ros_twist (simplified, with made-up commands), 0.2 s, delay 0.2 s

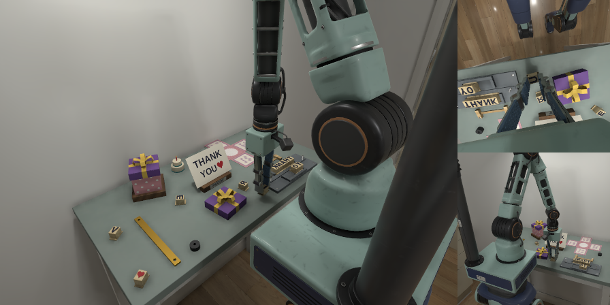R 299 -111 876, 0 0 -100, -9 100 0, 23. Base. Camera -98 383 1358, 63 -58 -51, -69 -73 -3

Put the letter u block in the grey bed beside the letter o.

twist: {linear: {x: 0.001, y: -0.149, z: 0.063}, angular: {x: -0.02, y: -0.11, z: 1.55}}
gripper: {position: 0.000}
cmd_vel: {linear: {x: 0.000, y: 0.000}, angular: {z: 0.00}}
